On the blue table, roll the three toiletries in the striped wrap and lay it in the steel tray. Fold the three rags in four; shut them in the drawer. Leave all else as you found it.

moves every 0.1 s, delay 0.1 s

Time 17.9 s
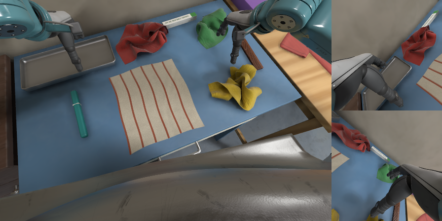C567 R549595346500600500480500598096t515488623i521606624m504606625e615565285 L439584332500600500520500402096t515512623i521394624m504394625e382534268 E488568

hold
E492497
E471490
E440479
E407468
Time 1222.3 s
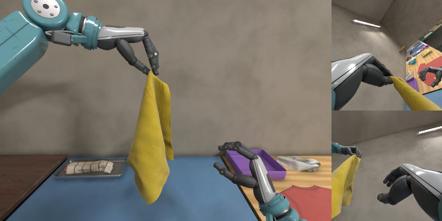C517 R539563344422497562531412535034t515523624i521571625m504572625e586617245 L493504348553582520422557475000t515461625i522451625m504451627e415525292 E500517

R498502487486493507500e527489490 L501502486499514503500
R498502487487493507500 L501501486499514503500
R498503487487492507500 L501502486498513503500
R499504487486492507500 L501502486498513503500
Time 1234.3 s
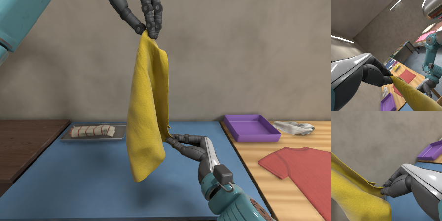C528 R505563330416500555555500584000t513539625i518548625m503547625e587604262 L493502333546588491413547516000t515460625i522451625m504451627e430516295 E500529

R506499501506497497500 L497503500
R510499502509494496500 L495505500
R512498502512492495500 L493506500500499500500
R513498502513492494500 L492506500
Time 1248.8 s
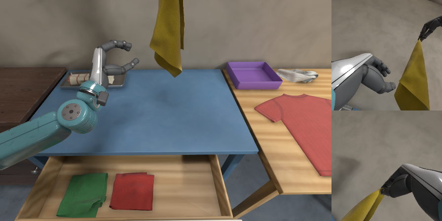C545 R505489373477574563475433570000t513539625i518548625m503547625e570517299 L475552358575505566550560438030t515476625i521431626m504430625e391575274 E500546

L501504498496495491500
L501502499498497494500
L500501500
hold
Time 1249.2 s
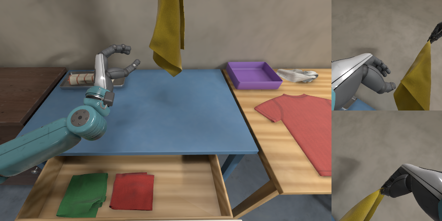C545 R505489373477574563475433570000t513539625i518548625m503547625e570517299 L475553357571499570561550439030t515476625i521431626m504430625e395579274 E500546

hold
hold
hold
hold
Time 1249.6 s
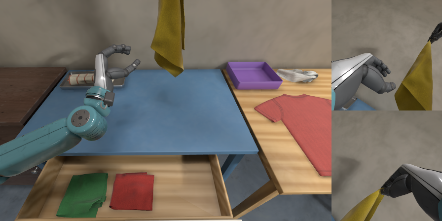C545 R505489373477574563475433570000t513539625i518548625m503547625e570517299 L475553357571499570561550439030t515476625i521431626m504430625e395579274 E500546

hold
hold
E500487
E500462
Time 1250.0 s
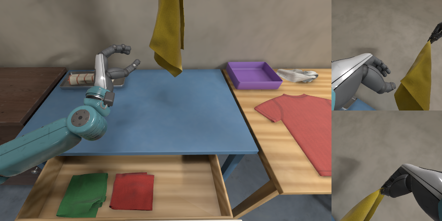C545 R505489373477574563475433570000t513539625i518548625m503547625e570517299 L475553357571499570561550439030t515476625i521431626m504430625e395579274 E500546

E500432
E500413
E500414
E500438
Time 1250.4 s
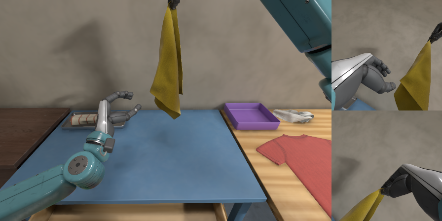C529 R505495371477574563475433570000t513539625i518548625m503547625e570523296 L475559355571499570561550439030t515476625i521431626m504430625e395585272 E500530

hold
hold
hold
hold
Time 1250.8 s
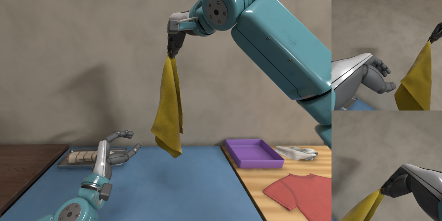C520 R505498370477574563475433570000t513539625i518548625m503547625e570527295 L476562354571499570561550439030t515476625i521431626m504430625e395589271 E500520

hold
hold
hold
hold
hold
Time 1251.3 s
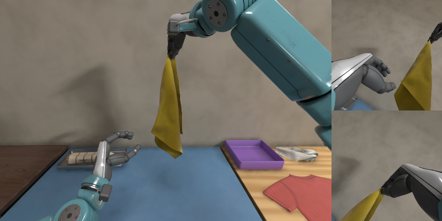C520 R505499370477574563475433570000t513539625i518548625m503547625e570527295 L476562354571499570561550439030t515476625i521431626m504430625e395589271 E500520

hold
hold
R500500500500498500500
R501500500501494500500
R503500500501491501500
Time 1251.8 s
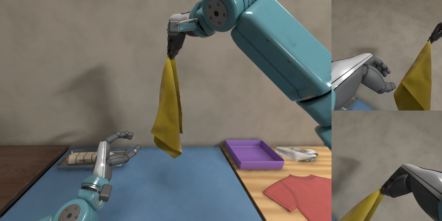C520 R505499370476574563474433570000t513539625i518548625m503547625e571527295 L476562354571499570561550439030t515476625i521431626m504430625e395589271 E500520

R503500500501488501500
R503500500500487501500
R503501501500486501500
R503500500501486501500
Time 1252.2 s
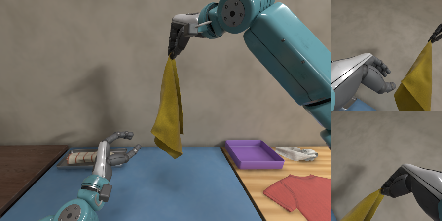C520 R505499370466574559464432564000t513539625i518548625m503547625e574530296 L476562354571499570561550439030t515476625i521431626m504430625e395589271 E500520

R504500500501487501500
R503500500501487501500
R503500501501487501500
R502500501501487500500
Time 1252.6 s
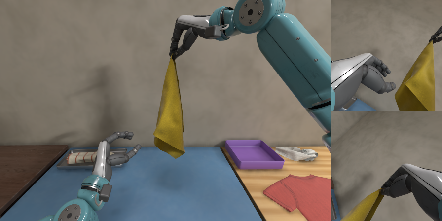C520 R506499370454572552453431555000t512539625i518548625m503548625e575532296 L476562354571499570561550439030t515476625i521431626m504430625e395589271 E500520

R502501500501487500500
R502501500500486500500
R503501501500487500500
R503500501501487501500
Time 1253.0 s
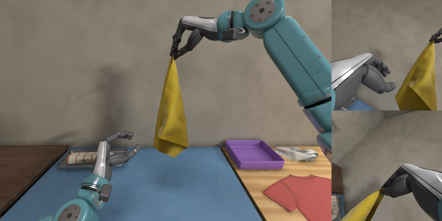C520 R507499369444572542444430544000t512539625i518548624m503548625e573532296 L476562354571499570561550439030t515476625i521431626m504430625e395589271 E500520

R503500501501487501500
R502500501501489500500
R501501500500493500500
R500500499500496500500
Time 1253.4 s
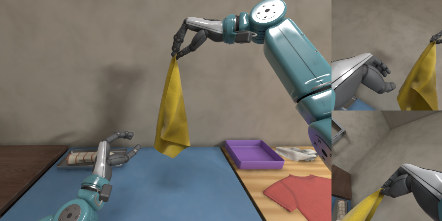C520 R508499370437571532437429533000t512539625i518547624m503548625e568528296 L476562354571499570561550439030t515476625i521431626m504430625e395589271 E500520

hold
hold
hold
hold
